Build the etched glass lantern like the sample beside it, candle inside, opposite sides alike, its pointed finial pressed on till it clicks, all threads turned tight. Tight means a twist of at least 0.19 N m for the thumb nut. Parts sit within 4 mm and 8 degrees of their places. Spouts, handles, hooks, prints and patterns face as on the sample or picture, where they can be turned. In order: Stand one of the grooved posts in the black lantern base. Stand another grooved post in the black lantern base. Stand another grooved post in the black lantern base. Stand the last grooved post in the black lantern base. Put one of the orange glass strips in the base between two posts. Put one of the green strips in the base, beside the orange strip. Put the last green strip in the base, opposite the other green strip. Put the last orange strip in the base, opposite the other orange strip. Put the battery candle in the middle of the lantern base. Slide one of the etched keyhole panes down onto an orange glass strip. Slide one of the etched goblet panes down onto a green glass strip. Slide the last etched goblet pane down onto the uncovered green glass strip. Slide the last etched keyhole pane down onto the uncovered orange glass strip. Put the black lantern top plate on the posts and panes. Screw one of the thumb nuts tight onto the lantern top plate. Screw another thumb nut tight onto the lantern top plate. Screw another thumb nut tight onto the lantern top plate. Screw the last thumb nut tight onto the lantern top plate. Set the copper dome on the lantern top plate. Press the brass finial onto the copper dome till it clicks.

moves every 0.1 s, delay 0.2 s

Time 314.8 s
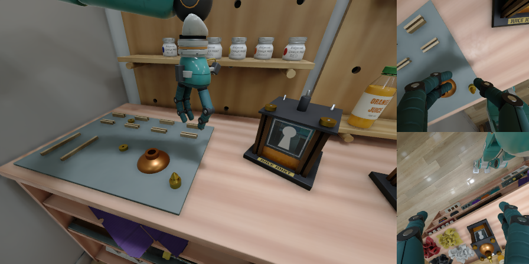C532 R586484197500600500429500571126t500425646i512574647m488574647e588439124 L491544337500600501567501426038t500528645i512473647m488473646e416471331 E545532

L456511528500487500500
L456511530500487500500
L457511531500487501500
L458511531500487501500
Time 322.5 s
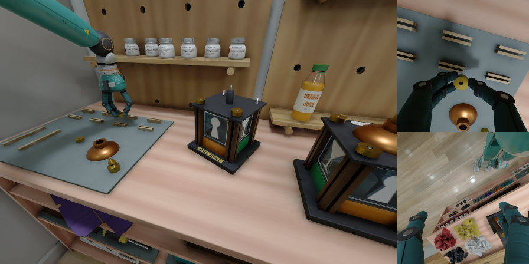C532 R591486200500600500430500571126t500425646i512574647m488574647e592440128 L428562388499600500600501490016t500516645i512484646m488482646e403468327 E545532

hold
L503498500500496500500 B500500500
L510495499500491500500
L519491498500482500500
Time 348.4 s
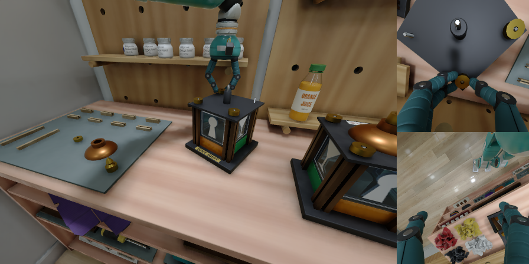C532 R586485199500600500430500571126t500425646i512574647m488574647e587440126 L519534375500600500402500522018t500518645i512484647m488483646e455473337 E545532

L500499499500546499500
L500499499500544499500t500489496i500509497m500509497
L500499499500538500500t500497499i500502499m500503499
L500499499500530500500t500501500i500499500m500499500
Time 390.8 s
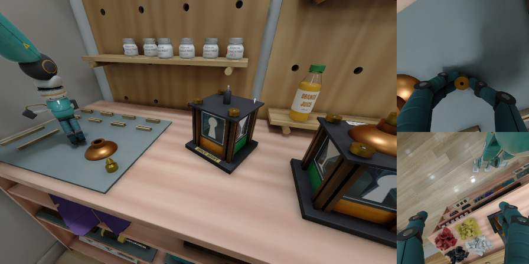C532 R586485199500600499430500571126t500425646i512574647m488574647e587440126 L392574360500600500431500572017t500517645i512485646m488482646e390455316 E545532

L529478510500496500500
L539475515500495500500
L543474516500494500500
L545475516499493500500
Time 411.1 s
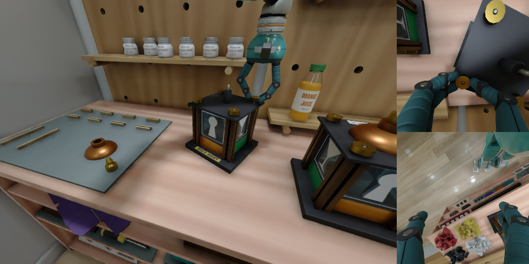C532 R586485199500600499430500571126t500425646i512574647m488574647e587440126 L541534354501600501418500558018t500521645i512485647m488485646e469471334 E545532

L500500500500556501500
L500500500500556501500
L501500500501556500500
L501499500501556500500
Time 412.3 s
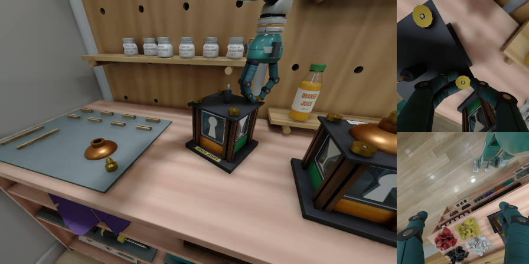C532 R586485199500600499430500571126t500425646i512574647m488574647e587440126 L541534354501600501600499506018t500520645i512485647m488485646e469471334 E545532

L500499499501556500500i500514494
L500499499500556500500
L500499499500556500500
L500499499500556500500
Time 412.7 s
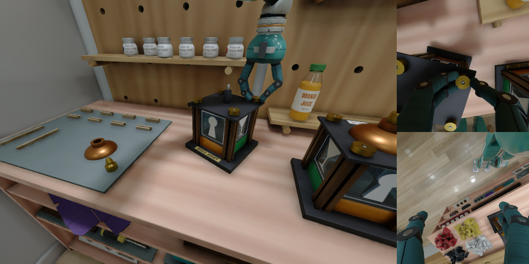C532 R586485199500600500430500571126t500425646i512574647m488574647e587440126 L541534354501600502579500439017t500520645i512485647m488485646e469471334 E545532

L500499499500556500500
L500499499500556501500
L500499500501556500500
L500499500501556500500
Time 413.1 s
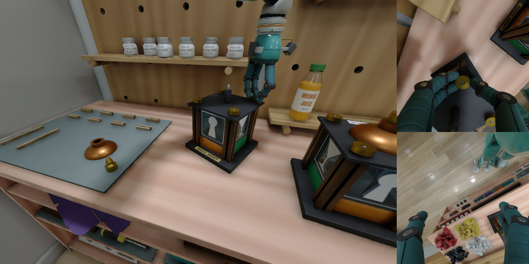C532 R586485199500600500430500571126t500425646i512574647m488574647e587440126 L541534354501600501509501400017t500520645i512485647m488485646e469471334 E545532

L499499500500556500500t500486495i500513495m500509497
L500499500500555501500t500491497i500508497m500506498
L500499500500548500500t500497499i500503499m500502499
L500499500500540500500t500501500i500499500m500499500
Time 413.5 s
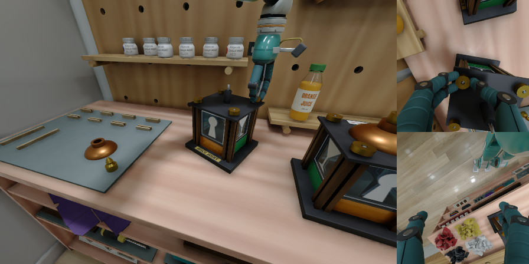C532 R586485199500600500430500571126t500425646i512574647m488574647e587440126 L541534354501600501426501433018t500520645i512485647m488485646e469471334 E545532

L500499500500524500500t500501500i500498500m500498500
L500499500500509500500t500503500i500497500m500497500
Lt500504500i500496500m500496500
Lt500506500i500492500m500493500
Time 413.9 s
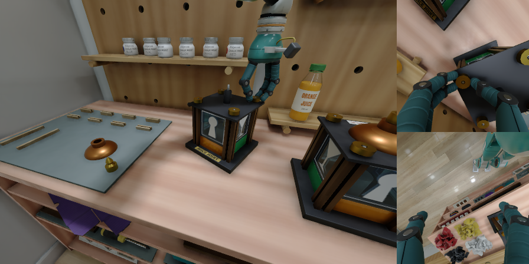C532 R586485198500600500430500571126t500425646i512574647m488574647e587440126 L542534354501600501406501465023t500522646i512482647m488483646e469471334 E545532

Lt500503500m500494500
Lt500501500m500495500
L499501500t500499500
hold
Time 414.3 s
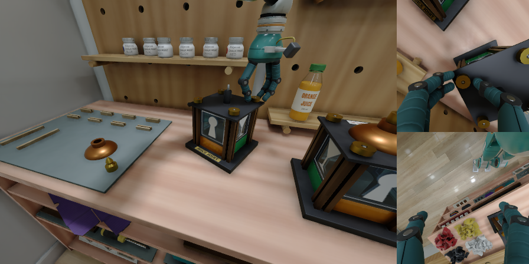C532 R586485199500600499430500571126t500425646i512574647m488574647e587440126 L541534354501600501406501465034t500527646i512475647m488476647e469471334 E545532

hold
hold
L500500500500485500500i500500499
L500500500500469500500e500496499
L500500500500457500500
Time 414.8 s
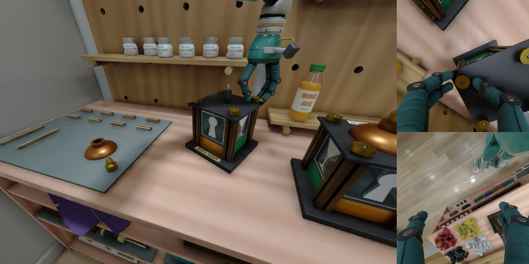C532 R586485199500600499430500571126t500425646i512574647m488574647e587440126 L541534354501600501407501463034t500526646i512475647m488475647e469471334 E545532

L500499501500451500500
L500501500500448500500
L500500500500447500500
L500499500500446499500
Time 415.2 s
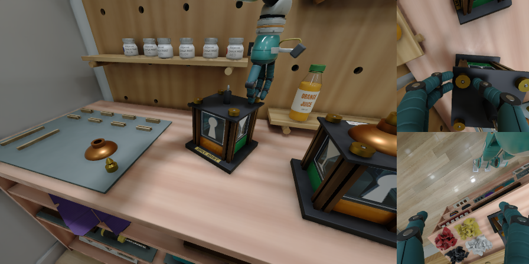C532 R586485198500600499430500571126t500425646i512574647m488574647e587440126 L541535355501600501448501414034t500526646i512475646m488475647e469471334 E545532

L500499500500446499500
L500500500499447500500
L500500500499447500500
L500500500500447500500
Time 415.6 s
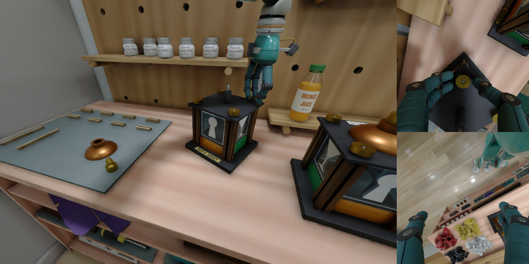C532 R586485198500600500430500571126t500425646i512574647m488574647e587440126 L541534355501600502525501403034t500526646i512475646m488475647e469471334 E545532

L500500500500447500500
L500500500500446500500
L500500500500446500500
L500500500500447499500
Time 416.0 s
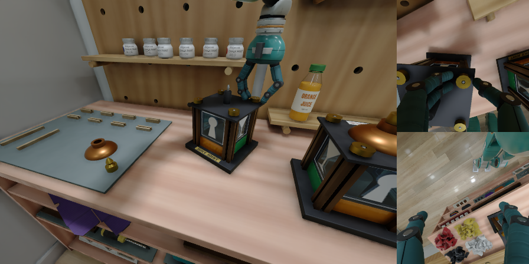C532 R586485198500600500430500571126t500425646i512574647m488574647e587440126 L541534355501600501586500448034t500526646i512475646m488475647e469471334 E545532

L500500500500447499500
L500500500499447500500
L500500500499446500500
L500500500500446500500
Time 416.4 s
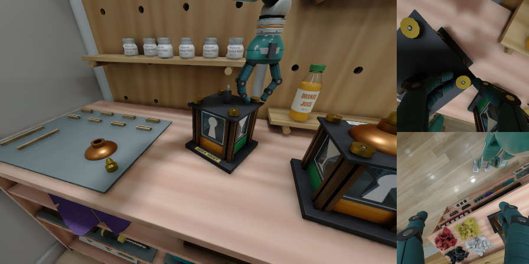C532 R586485199500600500430500571126t500425646i512574647m488574647e587440126 L541534355501600501597499524034t500526646i512475646m488475647e469471334 E545532

L500500500500447500500
L500500500500447500500
L500500500500447500500
L500500500500446500500
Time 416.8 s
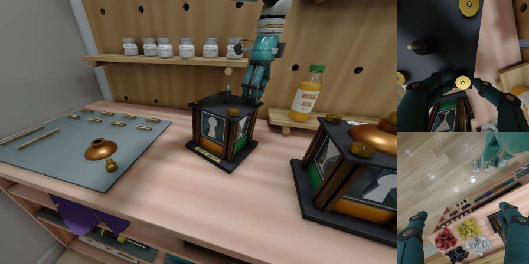C532 R586485198500600500430500571126t500425646i512574647m488574647e587440126 L541534355501600501551498586034t500526646i512475646m488475647e469471334 E545532

L500500500499447499500
L500500500499447499500
L500500500500446500500
L500500500500446500500
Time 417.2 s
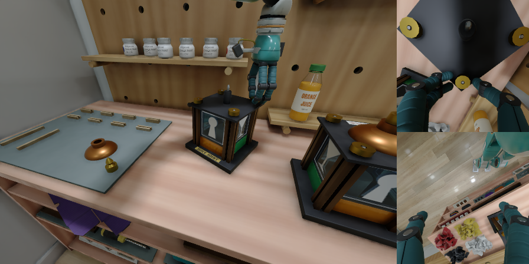C532 R586485198500600500430500571126t500425646i512574647m488574647e587440126 L541534355501600501476499597034t500526646i512475646m488475647e469471334 E545532

L500500500500447500500t500495500i500504500m500504500
L500500500499447500500m500505500
L500500500499449500500t500494500i500504500m500505500
L500500500500461500500t500494500i500504500m500505500
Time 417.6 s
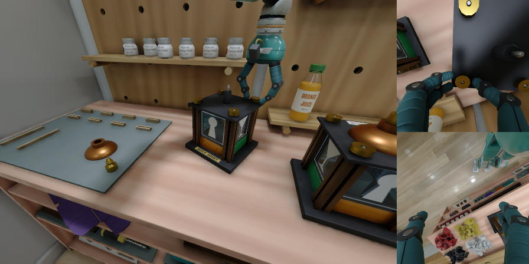C532 R586485199500600500430500571126t500425646i512574647m488574647e587440126 L541534355501600502414500551030t500524646i512476646m488477647e469472334 E545532

L500500500500475500500t500499500i500504500m500505500
L501500499i500504500m500505500
L501500499500502500500i500504500m500501500
L500500500500517500500i500504500
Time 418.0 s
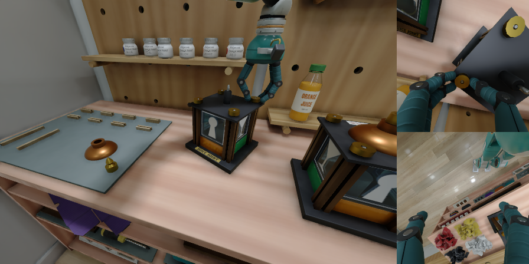C532 R586485198500600500430500571126t500425646i512574647m488574647e587440126 L541534355501600501400501503022t500521646i512481646m488482647e469472334 E545532

L500500500500531500500i500504500
L500500500500543500500t500498499i500499500m500501500
L500501500500551500500t500492497i500504498m500505498e501496500
L500501500501555500500t500486495i500509497m500510497
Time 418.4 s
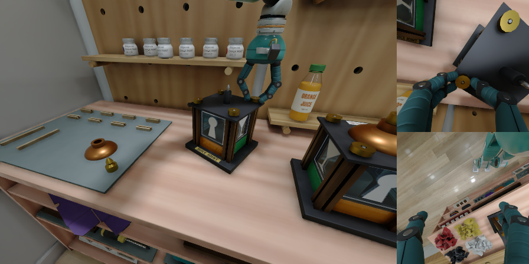C532 R586485198500600500430500571126t500425646i512574647m488574647e587440126 L541534354501600501406500534022t500522646i512483647m488482647e469472334 E545532

L500499500501556500500t500483493i500513495m500513495
L500499500500556501500t500489496i500508497m500508497
L500499500500556501500
L500499500500556500500
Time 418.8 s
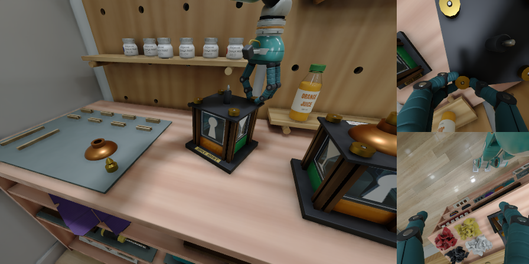C532 R586485199500600500430500571126t500425646i512574647m488574647e587440126 L541535354501600501459499591017t500519645i512485646m488485646e469471334 E545532

L500499500500556500500
L500499500500556500500
L500499499500556500500
L500499499500556500500
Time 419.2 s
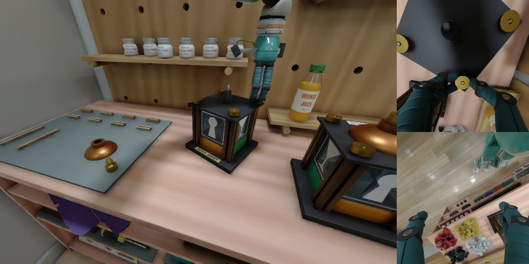C532 R586485199500600500430500571126t500425646i512574647m488574647e587440126 L541535355500600501539499592017t500519645i512485646m488485646e469471334 E545532

L500499499501556500500
L500499499501556500500t500488496i500508497m500509497
L500499500500556500500t500486495i500510497m500510497
L500499500500556501500t500485494i500511496m500511496
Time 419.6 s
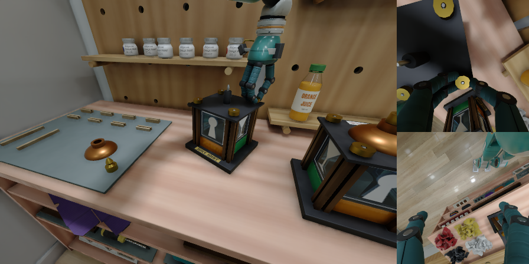C532 R586485199500600500430500571126t500425646i512574647m488574647e587440126 L541535354501600502594499534017t500519645i512485646m488485646e469471334 E545532

L500499500500556501500t500487496i500509497m500509497
L500499500500556500500t500490496i500507497m500507497
L499499500500556500500
L499499500500556500500
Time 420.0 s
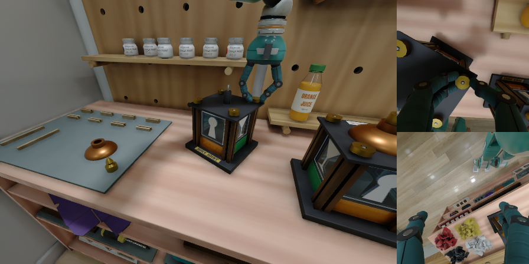C532 R586485198500600500430500571126t500425646i512574647m488574647e587440126 L541535355500600501589501454017t500519645i512485646m488485646e470471333 E545532

L499499500500556500500
L500499500500556500500t500488496i500508497m500508497
L500499500500556500500t500489496i500507497m500507497
L499499500500556500500
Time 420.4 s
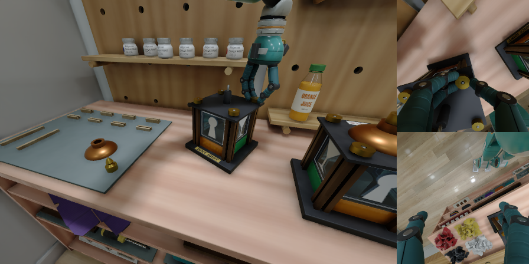C532 R586485198500600500430500571126t500425646i512574647m488574647e587440126 L541535354500600501527501404017t500519645i512485646m488485646e469471334 E545532

L499499500501556500500
L500499500501556500500i500508497
L500499500500554500500t500492497i500506498m500506498
L500499500500548500500t500497499i500502499m500502499
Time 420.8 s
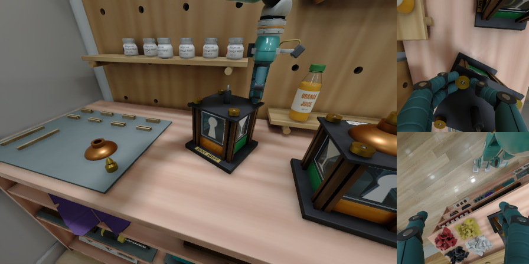C532 R586485199500600500430500571126t500425646i512574647m488574647e587440126 L541535354501600502447502415017t500519645i512485646m488485646e469471334 E545532

L500499500500538500500t500501500i500499500m500499500
L500499500500522500500t500502500i500498500m500498500
L500499500500508501500t500503500i500497500m500497500
Lt500504500i500496500m500496500
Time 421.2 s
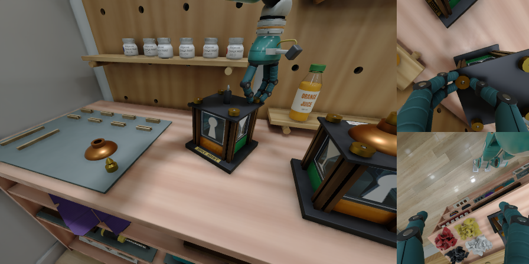C532 R586485199500600500430500571126t500425646i512574647m488574647e587440126 L541535354501600501407501463020t500521645i512483646m488483646e469471334 E545532

L500500500500500500500t500505500i500493500m500493500
Lt500503500
hold
L500500500500493500500
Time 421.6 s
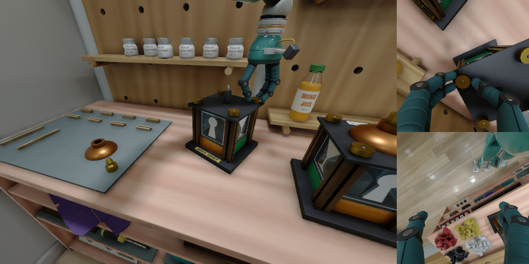C532 R586485199500600499430500571126t500425646i512574647m488574647e587440126 L541534355500600501406501466030t500525645i512478646m488478646e469471334 E545532

L500500500500479500500
L500500500500465500500
L500500500500454500500
L500500500500448500500
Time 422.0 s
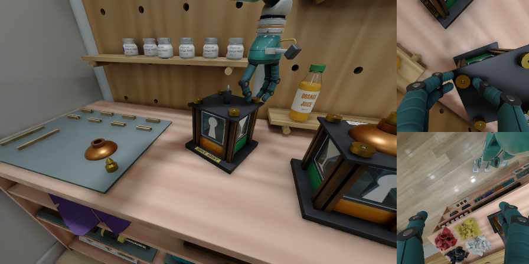C532 R586485199500600499430500571126t500425646i512574647m488574647e587440126 L541534355500600501415501447033t500526645i512476646m488475646e469471334 E545532

L500500500500445500500
L500500500500445500500
L500500500500445499500
L500500500500445499500
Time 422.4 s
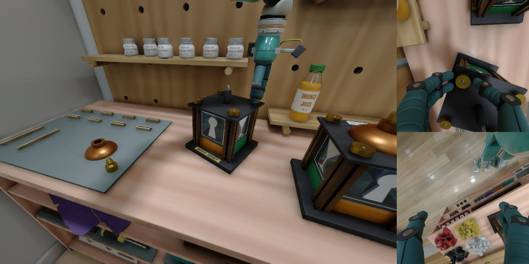C532 R586485199500600500430500571126t500425646i512574647m488574647e587440126 L541534355500600501475501403033t500526645i512476646m488475646e470472334 E545532

L500500500500445500500
L500500500500445500500
L500500500500445500500e500496500
L500500500500445500500
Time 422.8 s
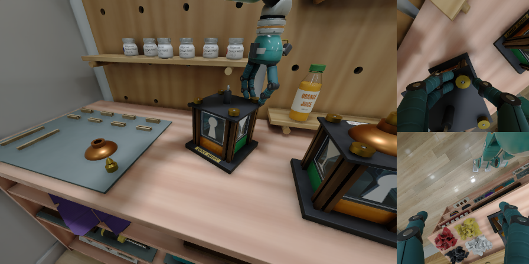C532 R586485199500600500430500571126t500425646i512574647m488574647e587440126 L541535354500600501553501415033t500526645i512475646m488475646e469472334 E545532

L500499500500445500500
L500500500500445499500
L500500500500445499500
L500500500500446500500
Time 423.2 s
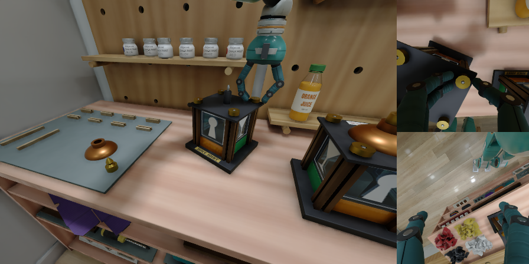C532 R586485199500600500430500571126t500425646i512574647m488574647e587440126 L541534354500600501598500480033t500526645i512475646m488475646e469471334 E545532

L500499500500446500500
L500499500500445500500t500495500i500504500m500504500
L500500500500445500500
L500501500499451499500t500495500i500504500m500504500
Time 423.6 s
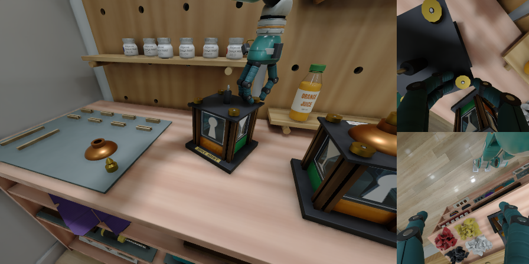C532 R586485198500600500430500571126t500425646i512574647m488574647e587440126 L541534355500600502583499556033t500526645i512476646m488475646e469471334 E545532

L500501499499465499500t500495500i500504500m500504500
L500501499500481500500t500495500i500504500m500504500
L500500499500495500500t500500499i500504501m500504501
L500500500500508500500t500501499i500504500m500504500
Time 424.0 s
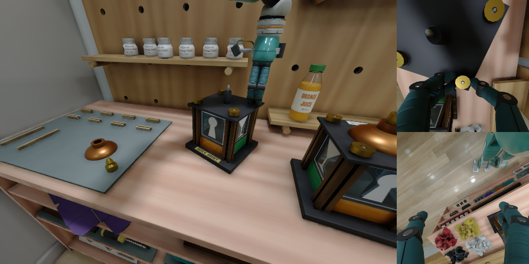C532 R586485199500600500430500571126t500425646i512574647m488574647e587440126 L541535354501600501535499594023t500521646i512481646m488480646e469471334 E545532

L499501500500521500500i500499500m500505500
L500500500500534500500m500505500
L500500500500545500500t500496499i500504499m500502499
L500500500500550500500t500485495i500512496m500509496
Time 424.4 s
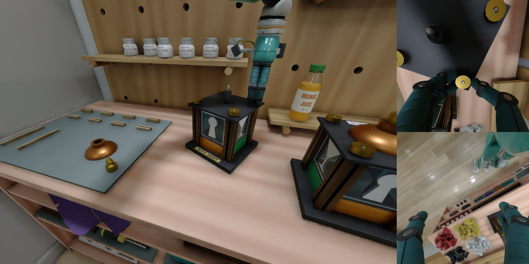C532 R586485198500600500430500571126t500425646i512574647m488574647e587440126 L541535354501600501551499586021t500522645i512483647m488485647e469471334 E545532

L499500501501552500500t500476489i500520492m500516492
L500500500501553500500t500478490i500516493
L500499500501553500500t500479491i500516494
L500499500500553500500m500515494
